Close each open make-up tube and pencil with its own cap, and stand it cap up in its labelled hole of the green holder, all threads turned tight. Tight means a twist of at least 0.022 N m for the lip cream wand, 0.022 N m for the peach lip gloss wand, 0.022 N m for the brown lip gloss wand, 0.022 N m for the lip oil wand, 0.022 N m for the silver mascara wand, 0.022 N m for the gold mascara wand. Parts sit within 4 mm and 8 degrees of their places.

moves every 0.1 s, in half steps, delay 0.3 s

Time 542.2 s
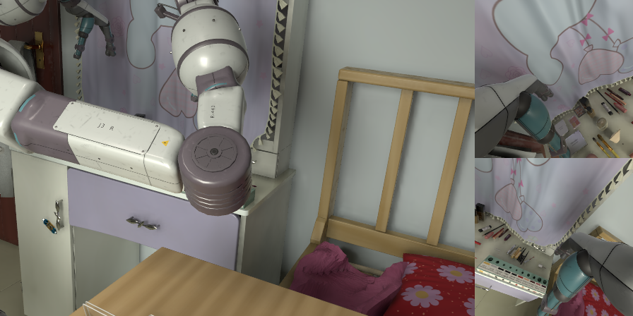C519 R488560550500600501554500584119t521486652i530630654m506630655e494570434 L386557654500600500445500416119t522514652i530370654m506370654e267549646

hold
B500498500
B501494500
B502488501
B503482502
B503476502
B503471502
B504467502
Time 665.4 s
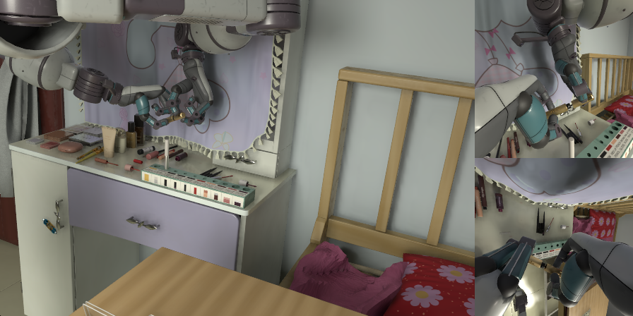C519 R464588581454566441580560505003t524540633i527572635m509556578e517505511 L456597599566574486438544435003t525459632i527427635m509444579e297534611

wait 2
R499498503497500499500
R498496505492500497500
R498494505489500496500
R498496505491498495500
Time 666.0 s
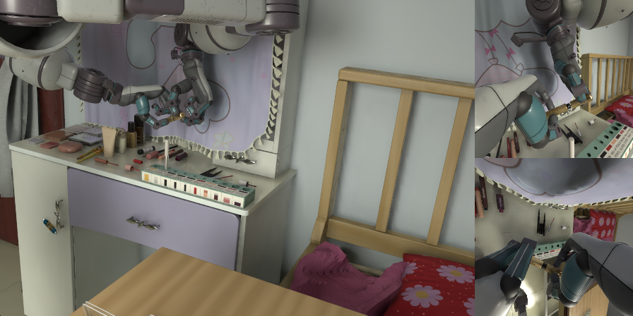C519 R464588581454566441580560505003t524540633i527572635m509556578e516506512 L456597599566574486438544435003t525459632i527427635m509444579e297534611

hold
R498502501
R500504500
R502506499
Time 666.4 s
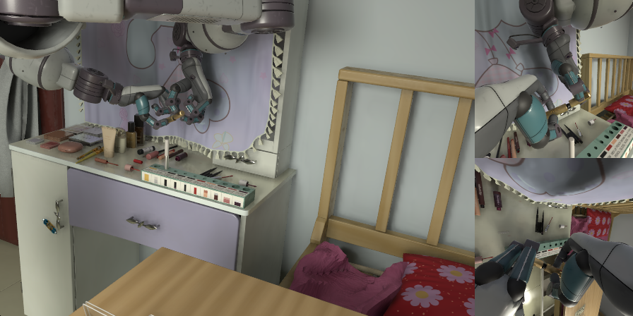C519 R464587582456564437582558502003t524540633i527572635m509556578e514505516 L456597599566574486438544435003t525459632i527427635m509444579e297534611

R502506499
R499506498
R497506497
R495504493
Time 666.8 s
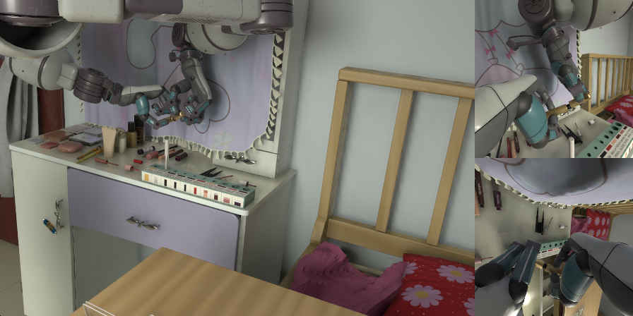C519 R464588582456564436582558502003t524540633i527572635m509556578e513505516 L456597599566574486438544435003t525459632i527427635m509444579e297534611

R496502495
hold
R506502504
R512502508
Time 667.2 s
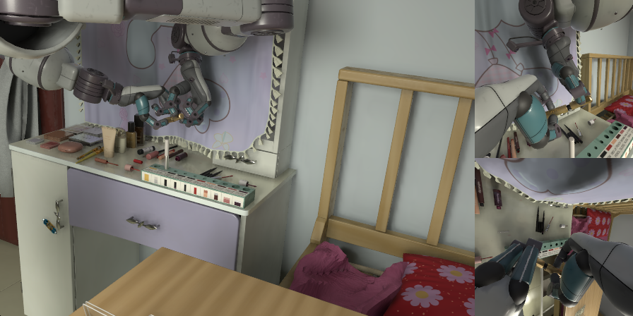C519 R463589581456564436582558502003t524540633i527572634m509556578e514506516 L456597599566574486438544435003t525459632i527427635m509444579e297534611

R510500507
hold
R497498499503500501500
R494498496506500504500
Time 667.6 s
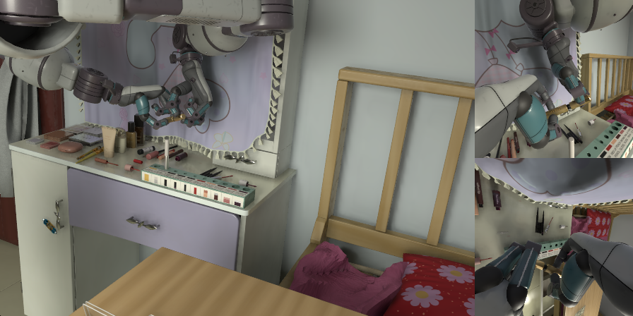C519 R464589582456564436582558502003t524540633i527572634m509556578e514506516 L456597599566574486438544435003t525459632i527427635m509444579e297534611

R495498498509500505500
R497498499510500507500
hold
hold
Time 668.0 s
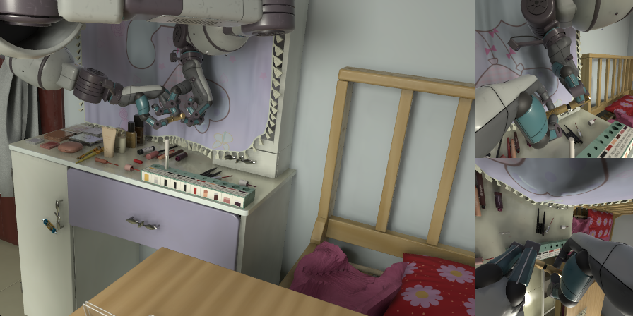C519 R464589582455565438581559503003t524540633i527572634m509556578e514506515 L456597599566574486438544435003t525459632i527427635m509444579e297534611

R500500500500502500500
R498500501499506498500
R496500502498508495500t502507497
R497500503
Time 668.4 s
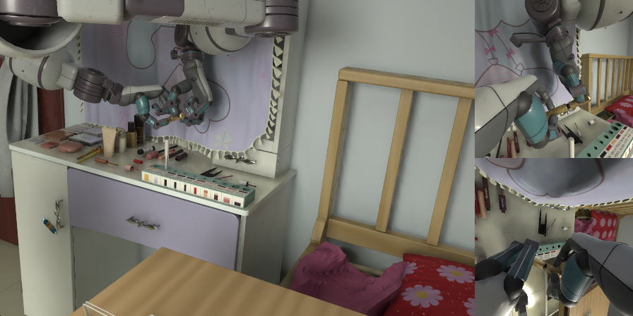C519 R464588582454566440579561505003t524540633i527572634m509556578e516507512 L456597599566574486438544435003t525459632i527427635m509444579e297534611

R497500503499502498500
R497502503 Lt500493498i501507497
R497502503
hold
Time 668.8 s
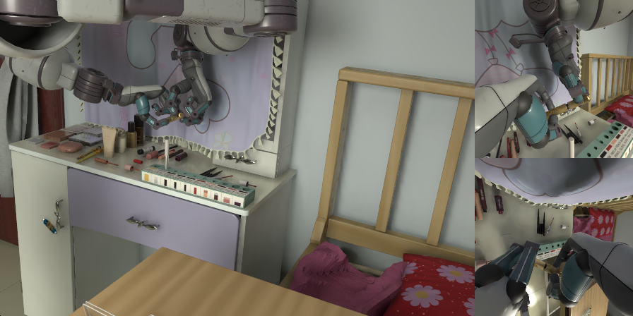C519 R463588583453566441581559502003t525540633i527572634m509556578e516507513 L456597599566574486438544435003t525459632i527427635m509444579e297534611

hold
hold
R500500500499502498500t501504499i501497499
Rt499500500i500499500
Rt500499500i500501500
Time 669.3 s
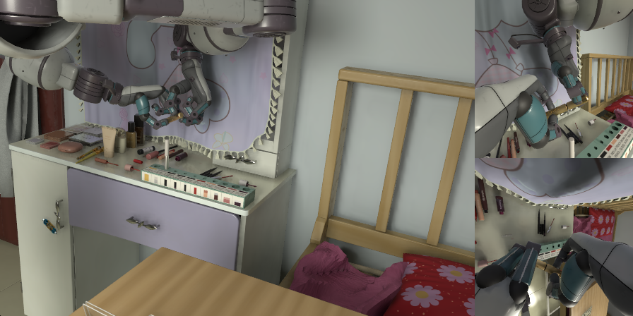C519 R463589583453566442581559502003t525540633i527572634m509556578e515507514 L456597599566574486438544435003t525459633i527427635m509444579e297534611

R500500500501498502500
Rt501499499i500501499
R500500500i500501500
Rt500495500i499505500m500500501
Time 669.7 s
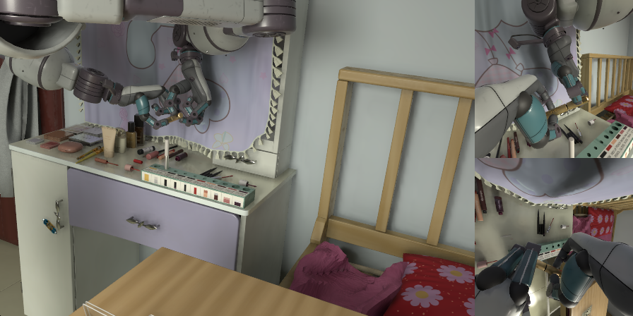C519 R463589583453566442581558501006t524539633i527573635m509556578e515507514 L456597599566574486438544435003t525459633i527427635m509444579e297534611

R501500502t500491501i498511500m500499506
R504494505t500494500i499509500m500499507
R509488509t499498500m500500507
R513482514503500503500i500501501m500500507
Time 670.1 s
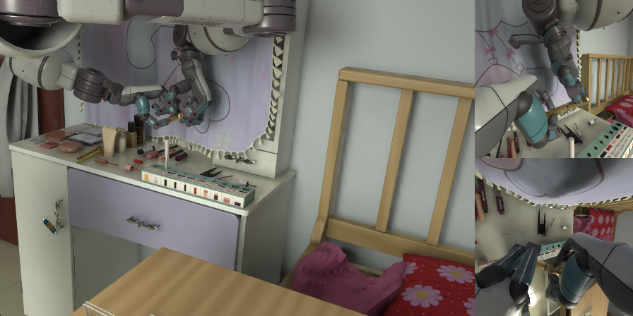C519 R463589583453566442581559502010t525536633i526576635m509556579e515507514 L456597599566574486438544435003t524459633i527427635m509444579e297534611

R515480515509500505500m500500507 L501500502
R516480512523496512500m500499506 L501500506497498499500
R513482505539494520500 L499500512494494496500
R513486501557490525500e564508388 L496498521489490494500
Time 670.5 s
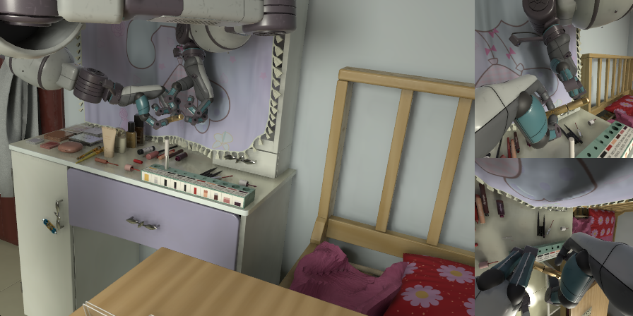C519 R465586585452566443580560502017t524532633i526584635m509555588e515506514 L456597599566574486438544435003t524459633i527427635m509444579e297534611

R513486499567490527500e568516367 L496496530484486489500
R511484500574488524500e561524357 L497496538482482488500
R509488500574486520500 L496498539482482488500
R507488501576486514500 L497496532485486491500
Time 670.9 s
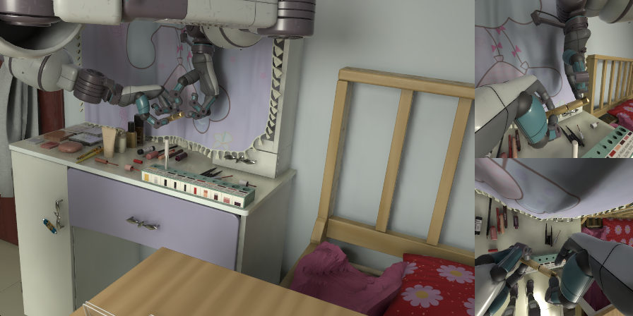C519 R467583588446574460571566525017t524532633i526584635m509554593e523506501 L456597602569571485442542430003t524459633i527427635m509444579e296536610

R507494501577486510500 L496500519489492494500
R504494500579486505500
R503494501579486500500e512544383 L501498502
R501496502577486496500
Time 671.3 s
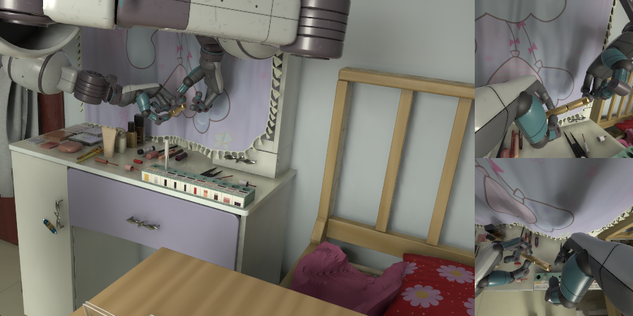C519 R468581590439579493559551562017t524532633i526584635m509554593e533512474 L456596609575564485453536420003t524459633i527427635m509444579e293540607

R499498503576486493500
R496500502565490489500
R497502499556492488500e482578440
R496502502552494488500e478580451
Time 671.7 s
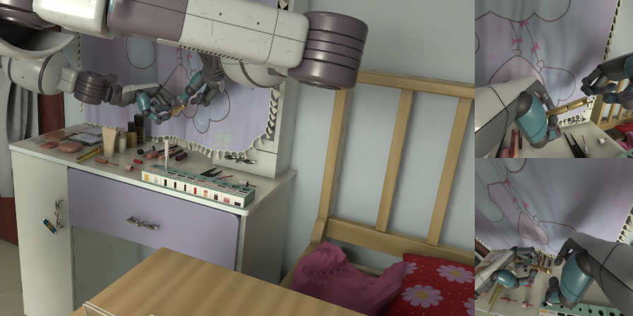C519 R469580592439575527551511585017t524532633i526584635m509554593e536521452 L456596609576564485454536419003t524459633i527427635m509444579e293541607

R496504502546496486500e474582457
R494504501540496487500e469588464
R494502501537498486500e462594464
R496504500534498487500
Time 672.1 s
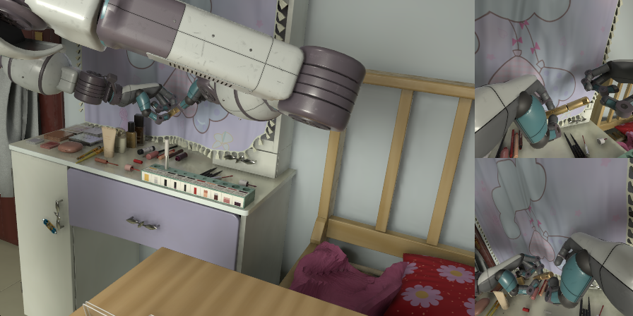C519 R469579594444565550545473585017t524532633i526584635m509554593e533534440 L456596609576564485454536419003t524459633i527427635m509444579e293541607

R496504500530498489500
R498506501523500492500
hold
hold
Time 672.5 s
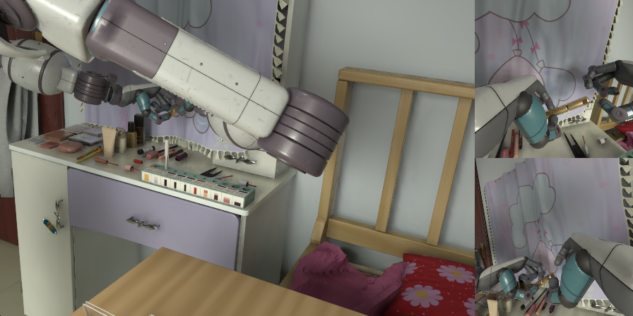C519 R468579595448557564539449577017t524532633i526584635m509554593e527551434 L456596609576564485454536419003t524459633i527427635m509444579e293541607

R498500501502500499500
hold
R500500500
R500500500501500502500
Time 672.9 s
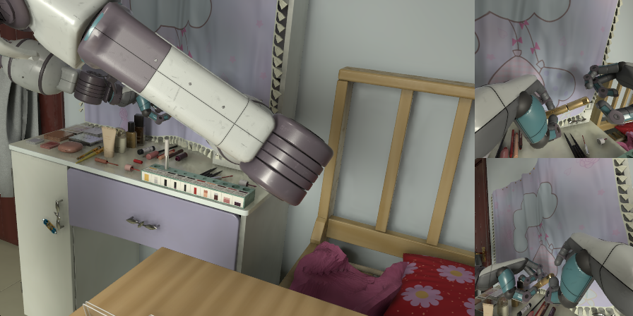C519 R468579595450553568538443573017t524532633i526584635m509554593e521561431 L456596609576564485454536419003t524459633i527427635m509444579e293541607

R499504498503502503500
R496510500504502505500
R493514503
R490516513503500501500
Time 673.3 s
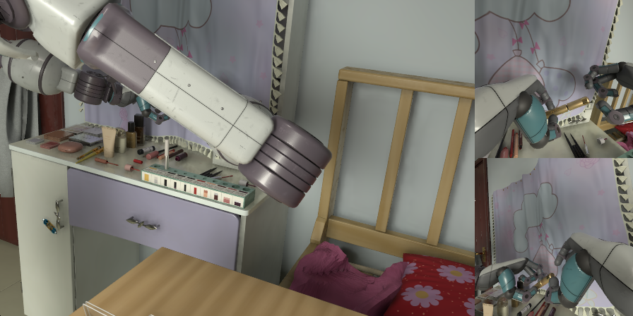C519 R468579595450553569538442572017t524532633i526584635m509554593e521562430 L456596609576564485454536419003t524459633i527427635m509444579e293541607

R487516519
R487516519
R489510514
R494506507
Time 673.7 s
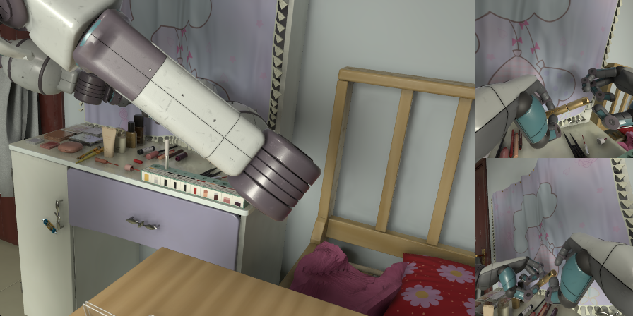C519 R467582596449550570539441571017t524532633i526584635m509554593e517568430 L456596609576564485454536419003t524459633i527427635m509444579e293541607

L500500500
hold
hold
R500500500502500499500t500503500i500497500
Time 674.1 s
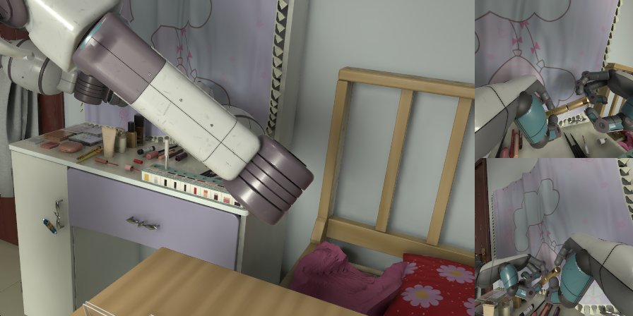C519 R465584599449550570540441571017t524532633i526584635m509554593e515571433 L456596609576564485454536419003t524459633i527427635m509444579e293541607

Rt500505500i500495500
Ri500495500
Ri501495500
R500502500499502503500i501495500
Rt501502500i501495500
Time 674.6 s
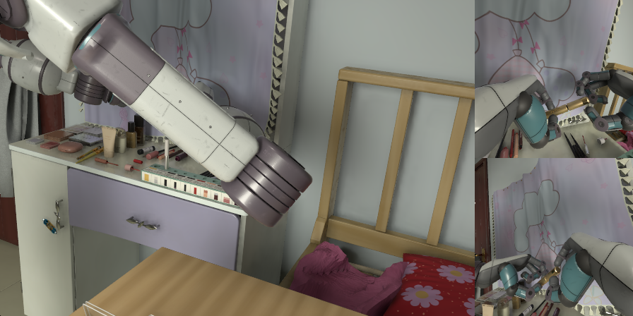C519 R465584599450550571539441570012t524535633i526580636m509554593e515572433 L456596610576564485454536419003t524459633i527427635m509444579e293541607

R498500501500500500500t500502500i500495500
Rt500503500i500495500
R500500500t500504500i500499500
R500500500499502503500t501502499i501497498m500500499
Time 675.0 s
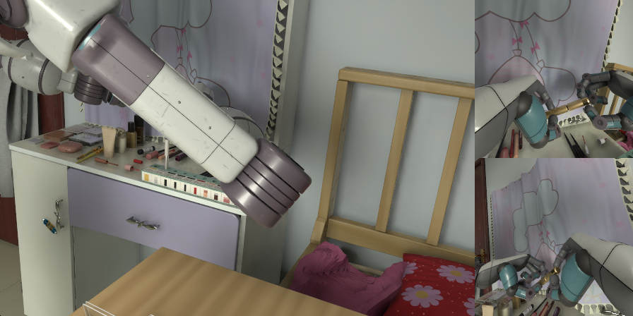C519 R465584599450550571541441570006t524538633i527575636m509554593e514572433 L456596610576564485454536419003t524459633i527427635m509444579e293541607

R500500500493508510500t501505497i501495496m500500496
R498500501484514518500t501507496i502491495
R497500499474524531500m500500496e524468515
R499500498466534541500t501508497i502491497m500500496
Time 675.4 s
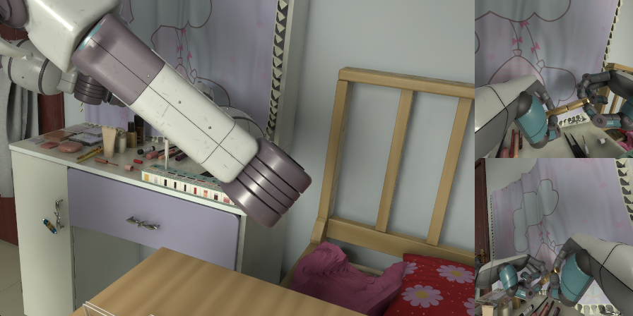C519 R465584599450550571541442570004t524539633i527573636m509554592e514572433 L456596610576564485454536419003t524459633i527427635m509444579e293541607

R497502499458544554500m500500496e515480533
R497500499451550561500m500500496
R495500498445552564500m500500496
R495502498443552565500e495510577
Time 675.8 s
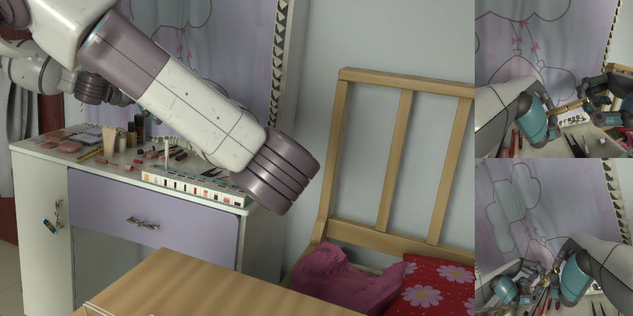C519 R465584599451551571565468569003t524540633i528572635m509554587e518568435 L456596609576564485454536419003t524459633i527427635m509444579e293541607

R493498499445554564500m500500496
R493498499445554564500e485514594
R494496501444552566500
R496496502444552566500m500501498
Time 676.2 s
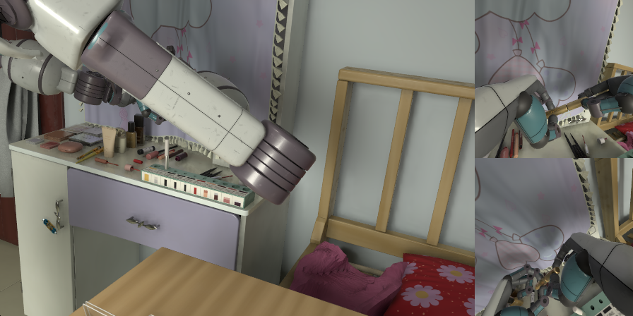C519 R464585598452554569588524541003t524540633i528571635m509554582e518568446 L456596609576563485454536419003t524459633i527427635m509444579e293541607

R497496503444552566500e471512592
R497494503445552564500
R498494505454544553500
R497498503464534542500
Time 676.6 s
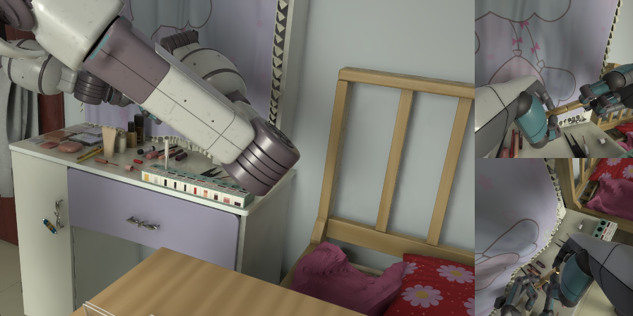C519 R463585597452558566572569493003t524540633i528571635m509555579e514572463 L456596610576564485454536419003t524459633i527427635m509444579e293541607

R499498503474524531500
R501498502482518523500
R502498504489510514500
R502500504492506508500
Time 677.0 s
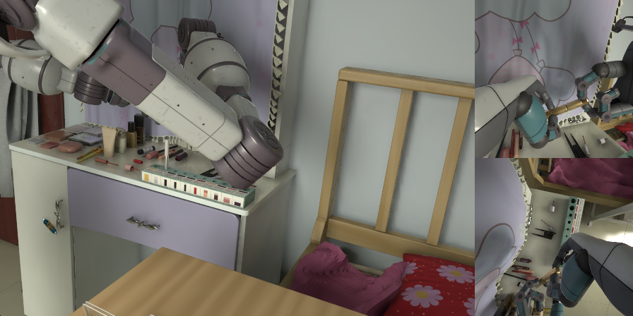C519 R462584597450559563538580454003t524540633i528571635m509555579e508575476 L456596610576564485454536419003t524459633i527427635m509444579e293541607

R499498503497502503500
hold
R500500500
hold
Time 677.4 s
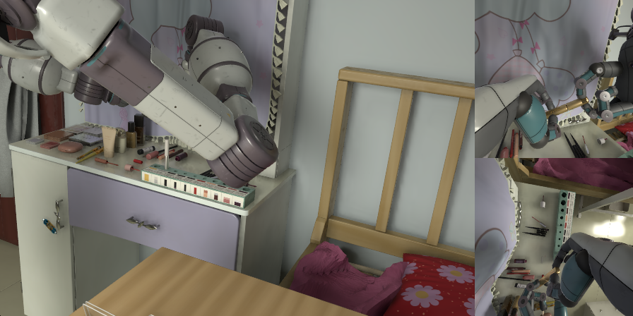C519 R463584598449560562527579445003t524540633i528571635m509555579e506576480 L456596610576564485454536419003t524459633i527427635m509444579e293541607

hold
Rt501504498i500496498
R500500500499502503500t500499500i500499500
R500500500501500502500i500501500
Lt502493497
Rt500499500i500501500
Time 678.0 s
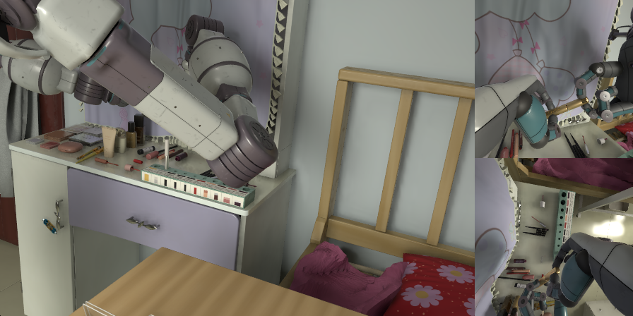C519 R463584598449560562527580446003t524540633i528571635m509555579e506576480 L456596610576563485454536419003t524459633i527427635m509444579e293541607

R498500501501498497500i500501500
R498500501507492490500t500495500i499506500m500500501e510490493
R500500500515486480500t500492501i498511499m500499507
R502502499526476469500t500495500i498509500
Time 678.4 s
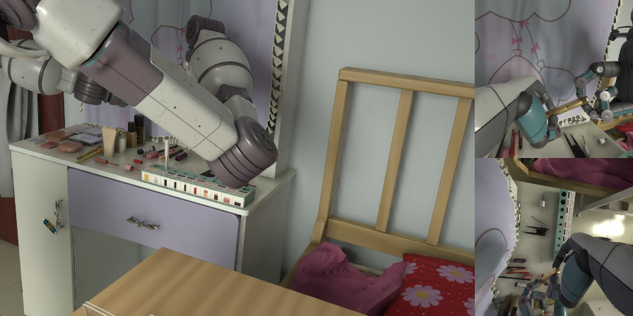C519 R463584598448559562526580446006t524538633i528573635m509555579e505576479 L456596610576563485454536419003t525459633i527427635m509444579e293541607

R501504497534468459500t500499500i499504500m500500507
R501502497543458448500t500503499m500500507
R503502497549450439500t500503500m500500507e534484428
R503502497554446434500
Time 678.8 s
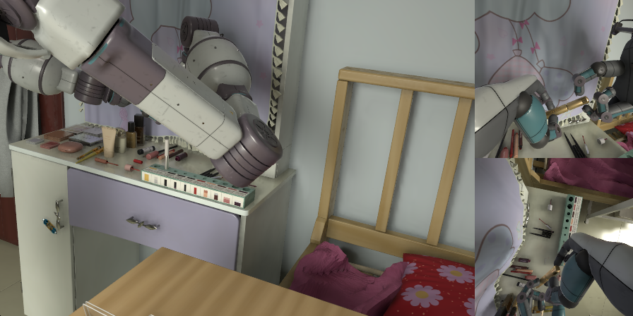C519 R463584598450559563541580457017t524531634i526582635m509554584e508574477 L456596610576563485454536419003t525459633i527427635m509444579e293541607

R503502497554446434500e529484408
R502500499554446434500
R504500500557446435500e520484406
R503504501557446435500
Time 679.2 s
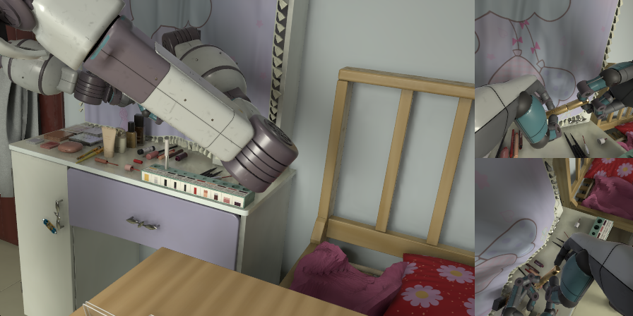C519 R463585598452559565577563501014t524534633i526582635m509554592e514571464 L456596610576564485454536419003t525459633i527427635m509444579e293541607

R504502500557446435500e509486417
R503500501557446435500
R502500499557446435500
R502502499555446436500
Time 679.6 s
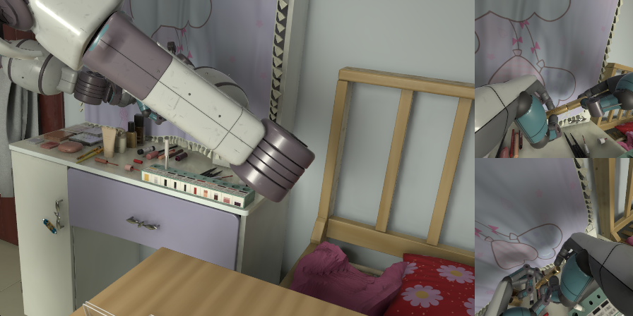C519 R464585598452556568586516548014t524534633i526582635m509554592e518568447 L456596609576564485454536419003t525459633i527427635m509444579e293541607

R503500501555444436500
R502500504555444436500
R501502502555444436500
R503502501555446436500e435582527
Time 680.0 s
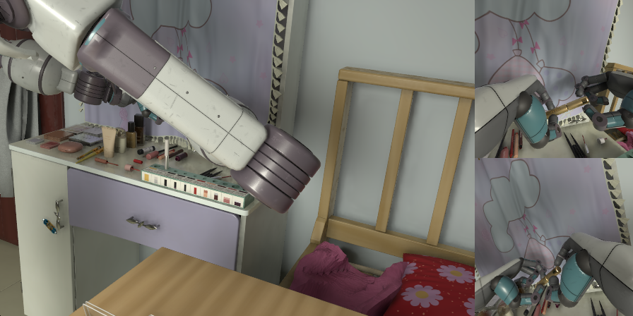C519 R464584599451552570562465570014t524534633i526582635m509554592e518568435 L456596609576564485454536419003t525459633i527427635m509444579e293541607

R503500501555446436500
R501500502554444434500
R502496504552444435500
R502496504552444435500
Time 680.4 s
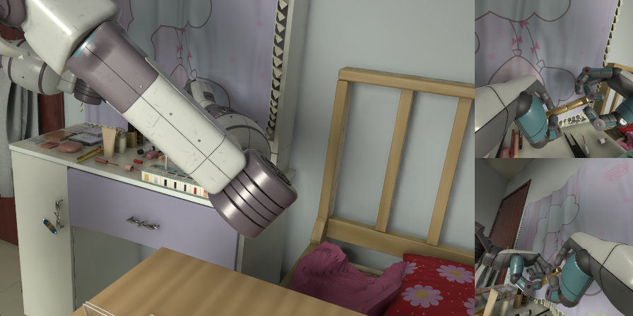C519 R464583599447549569502419559014t524534633i526582635m509554592e508581436 L456596610576564485454536419003t525459633i527427635m509444579e293541607

R501498502552444435500
R499496503551444433500
R499496503551444433500e521458591
R498496501551444432500
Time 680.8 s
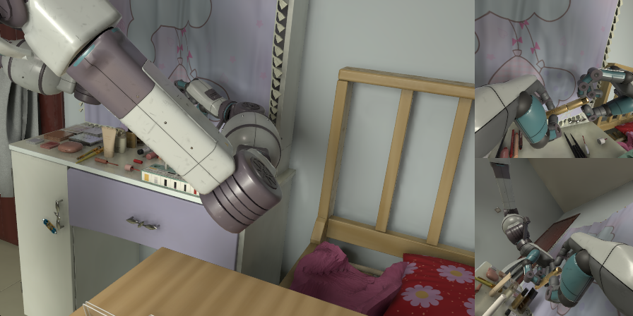C519 R464583599444548567448416517014t524534633i526582635m509554592e506583450 L456596610576564485454536419003t525459633i527427635m509444579e293541607

R497498499551444432500
R498494501550446434500
R497496499547448438500
R499496498536460449500
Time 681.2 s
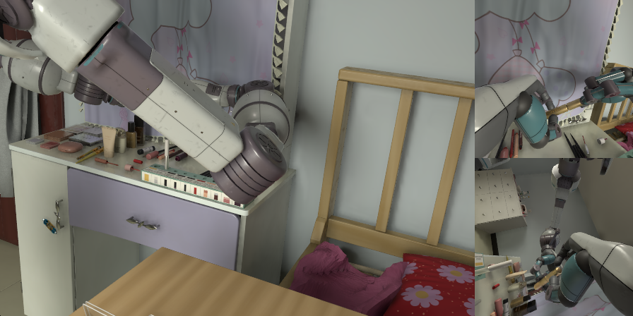C519 R463583599442550565421445472014t524534633i526582635m509554592e509576467 L456596610576564485454536419003t525459633i527427635m509444579e293541607

R499498498525472463500
R500500500517480475500
R498498501513484481500
R500500500
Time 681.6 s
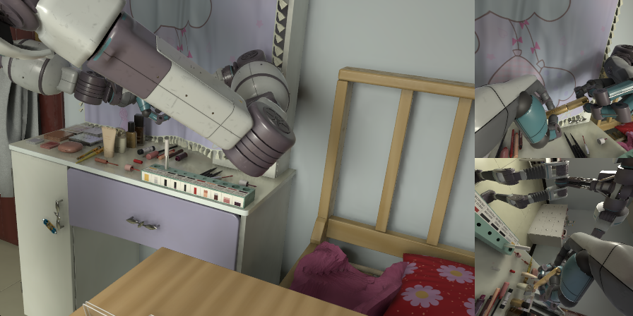C519 R463583599442553562426497433014t524534633i526582635m509554592e513567477 L456596610576564485454536419003t525459633i527427635m509444579e293541607

hold
R500500500500500500500
hold
hold
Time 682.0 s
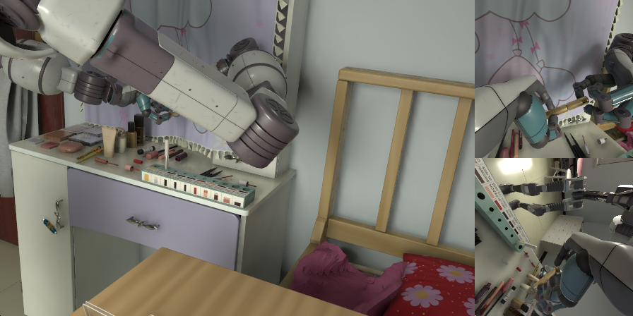C519 R462583599443555561437518425014t524534633i526582635m509554592e514564479 L456596610576564485454536419003t525459633i527427635m509444579e293541607

R501500502499498498500t500502500i500497500
R502498504t500503500i500495500
R502498504497498499500t500503500i500495500
R502500499498500501500t500503500i500495500
Ri500495500
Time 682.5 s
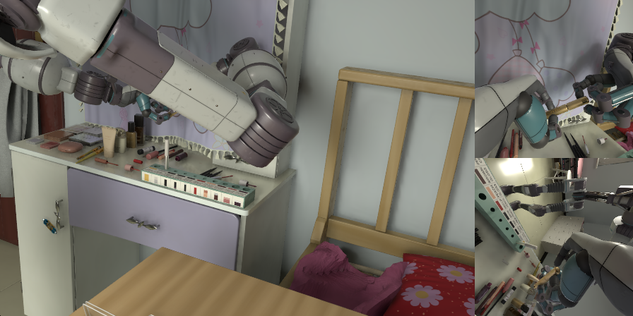C519 R463583599443556561438519424012t524535633i526581635m509554592e515564480 L456596610576564485454536419003t525459633i527427635m509444579e293541607

Rt500502500i501495500
R500500500t500502500i501495500
Rt500500499i500499499
Rt501503498i501497498m500500498
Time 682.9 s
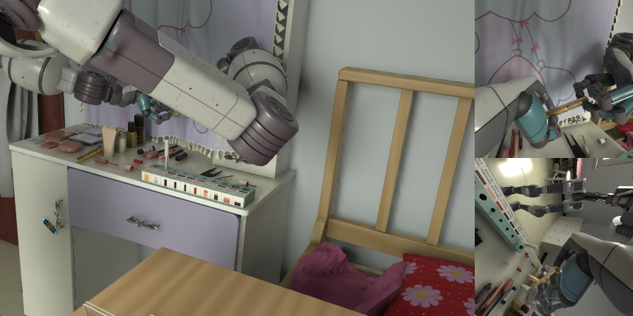C519 R463582599443556560438518424006t524538633i526575635m509554592e514563480 L456596610576564485454536419003t525459633i527427635m509444579e293541607

R500502500499502503500t501507496i501494496m500499496
R501500502491508510500t501508496i501493496
R501500502484516518500t501509497i501492497m500500496
R501500502474526531500m500500496
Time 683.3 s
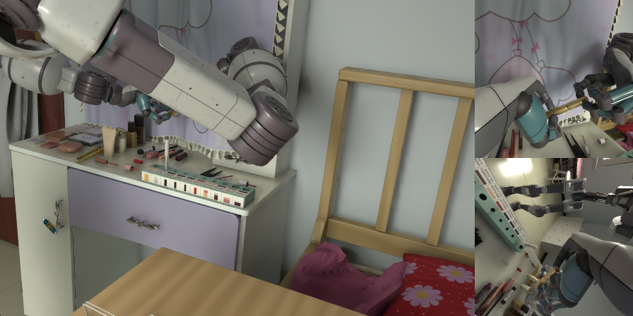C519 R463582599443556560438518424005t524538633i527573635m509554592e514563480 L456596610576564485454536419003t525459633i527427635m509444579e293541607

R501502502468534541500m500500496
R503502501458544554500m500500496
R503500501452550560500m500500496
R504504500448556565500
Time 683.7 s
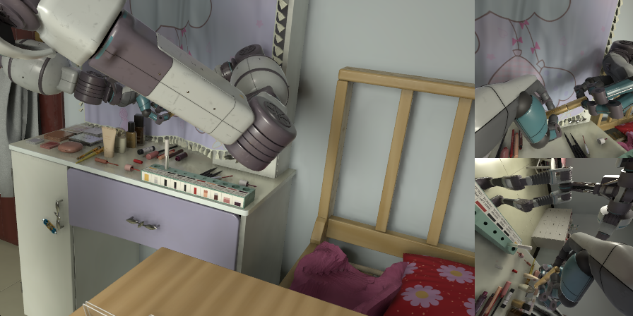C519 R463582600442555560429503430002t524540632i527572635m509554587e513565479 L456596610576564485454536419003t525459633i527427635m509444579e293541607

R503502501449556567500m500500496
R502504499449556567500
R502502499449556567500
R502504499449558567500m500502499e473544405
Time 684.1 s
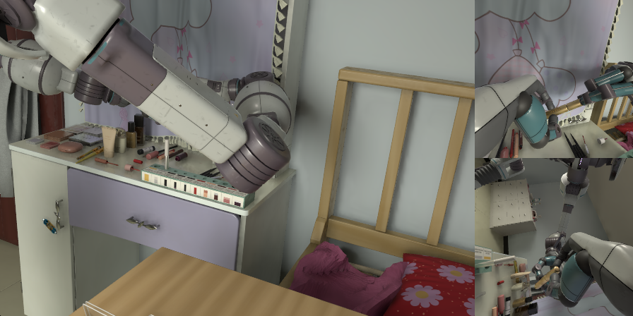C519 R464583600442553562420448469002t524540633i527572635m509554582e510574470 L456596610576564485454536419003t525459633i527427635m509444579e293541607

R502504499449558567500
R501506497449558567500
R501504497449558567500
R498502496450556564500
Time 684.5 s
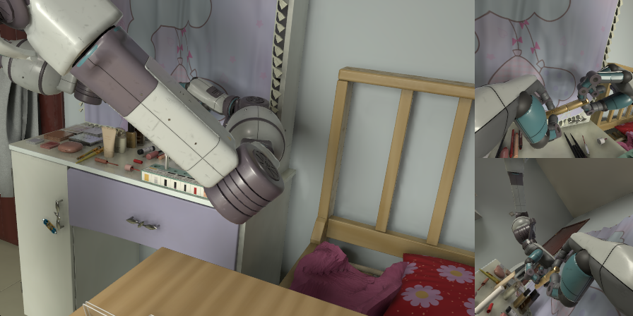C519 R464583600443550565450416521003t524540633i527572635m509555579e507582454 L456596610576564485454536419003t525459633i527427635m509444579e293541607

R497502497451556563500
R496500500451556561500
R497502497451554561500
R498500496449556562500
